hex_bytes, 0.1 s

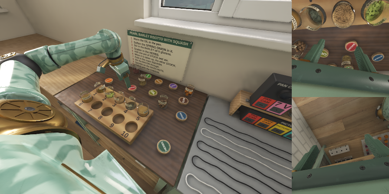R 422 583 -519, 1 100 0, -77 1 64, 110. L -113 350 463, 13 99 10, -62 0 78, 72. Base. Head 40 45. Camera 1312, 0 71 71, 100 0 0

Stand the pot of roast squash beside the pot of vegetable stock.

80080080080080080000070276D8408047EA7F1585800800800800800
